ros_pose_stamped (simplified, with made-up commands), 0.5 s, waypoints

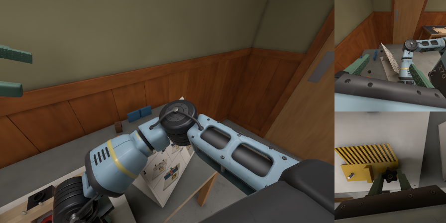R 289 133 56, 0 0 -100, 44 -90 0, 37. L 400 140 527, 25 -88 -40, -96 -17 -21, 110. Base. Camera 104 -30 593, 77 -28 -57, -34 -94 0
right_pose: {position: {x: 0.2887, y: 0.1329, z: 0.0560}, orientation: {x: -0.975, y: -0.223, z: 0.001, w: 0.001}}
right_gripper: {position: 0.0373}
left_pose: {position: {x: 0.4001, y: 0.1404, z: 0.5271}, orientation: {x: 0.605, y: -0.579, z: 0.469, w: 0.279}}
left_gripper: {position: 0.1100}
base: {forward: 0.0000, left: 0.0000, turn_left: 0.000}

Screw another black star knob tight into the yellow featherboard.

right_pose: {position: {x: 0.2891, y: 0.1329, z: 0.0564}, orientation: {x: -0.934, y: 0.358, z: 0.004, w: 0.001}}
right_gripper: {position: 0.0326}
left_pose: {position: {x: 0.4003, y: 0.1399, z: 0.5272}, orientation: {x: 0.605, y: -0.578, z: 0.472, w: 0.277}}
